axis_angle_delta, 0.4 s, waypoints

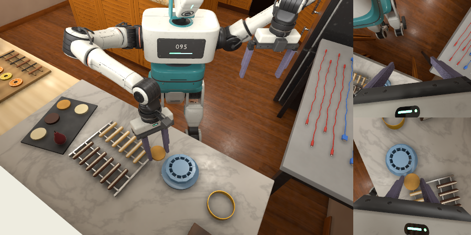R 562 -100 960, 20 10 -97, 46 -89 0, 56. L 338 283 1136, 0 0 -100, 0 100 0, 128. Base. Camera 936 -85 1618, -63 7 -77, 5 100 5

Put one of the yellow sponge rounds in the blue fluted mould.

right position: 4.1 8.0 -1.4; rotation: 0.06 -0.13 0.99 5.2; gripper: 5.5
left position: 0.0 0.0 0.0; rotation: -0.92 0.39 0.03 0.1
